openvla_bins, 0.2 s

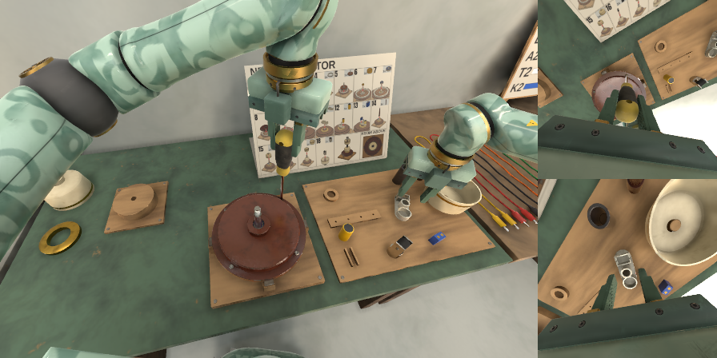R 351 36 532, 0 64 77, 92 30 -25, 39. L 30 -61 393, 2 63 78, 88 36 -31, 31. Base. Head 6 50. Camera 495, 0 -64 -77

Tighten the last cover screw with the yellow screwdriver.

128 128 128 128 128 128 89 128 129 128 129 180 191 50 128 128 128 128 128
